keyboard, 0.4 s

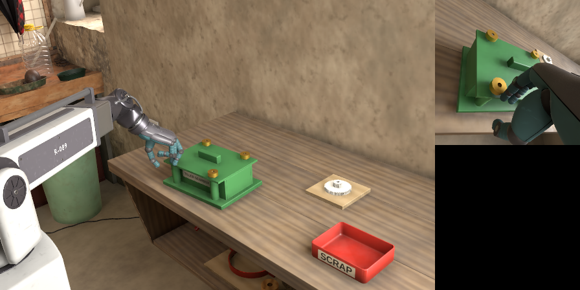R -198 640 1287, 0 100 0, 97 0 24, 32, tips 15 22 122, 23 67 122, 6 72 123, -9 31 79, -18 32 70. Base. Camera 743, -3 42 91, 100 7 0

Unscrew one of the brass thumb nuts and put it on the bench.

> d16 w22 z6 index 1 4 0
